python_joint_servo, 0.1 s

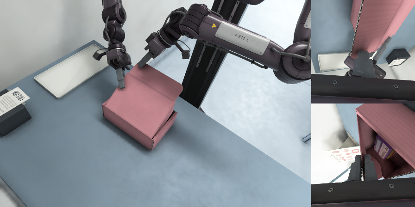R joints 16 65 -75 99 16 12 -19, 429 -172 132, 62 67 -42, -57 2 -82, 6. L joints 49 13 -90 105 -46 -56 60, 340 -152 194, 35 -41 -84, 93 11 34, 0. Torso joints 908. Base. Camera 852 140 732, -57 -23 -79, -52 84 13
right.servo_j([0.272, 1.133, -1.313, 1.735, 0.274, 0.217, -0.325])
right.gripper.move(0.006)
left.servo_j([0.863, 0.227, -1.577, 1.841, -0.807, -0.983, 1.045])
left.gripper.move(0.000)
torso.move(0.908)
base.move(0.000, 0.000, 0.000)

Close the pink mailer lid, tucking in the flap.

right.servo_j([0.274, 1.131, -1.307, 1.731, 0.274, 0.225, -0.308])
right.gripper.move(0.000)
left.servo_j([0.865, 0.233, -1.647, 1.810, -0.696, -0.962, 0.987])
